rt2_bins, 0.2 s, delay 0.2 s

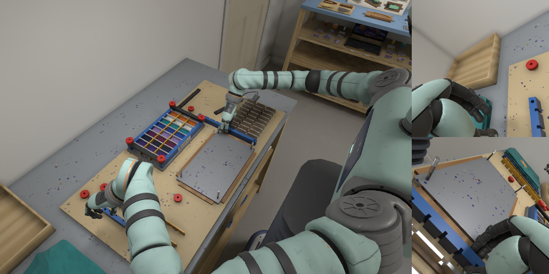R 492 -166 38, 1 -9 -100, -1 100 -9, 19, tips 12 24 104, 20 55 105, 5 55 105. L 562 391 132, 3 2 -100, -76 -65 -3, 18, tips 12 -24 105, 20 -55 105, 5 -55 105. Base. Camera 196 530 784, 34 -59 -73, -84 -54 5

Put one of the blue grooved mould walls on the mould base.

0 128 128 128 128 128 128 195 128 128 128 128 128 128 128 128 128 124 127 128 130 127 101 196 128 128 128 128 128 128 128 128 128 128 128 128
